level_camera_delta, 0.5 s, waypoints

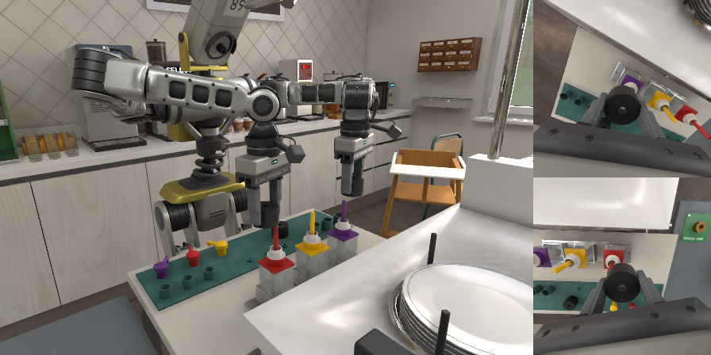R -8 257 590, 0 100 0, -62 0 -79, 51. L 199 258 747, 0 100 0, -62 0 -79, 52. Base. Camera 1279, -1 30 95, 100 2 0

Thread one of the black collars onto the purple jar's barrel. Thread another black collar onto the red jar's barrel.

R520538515500500500497 L479539485500500500496 B500500500
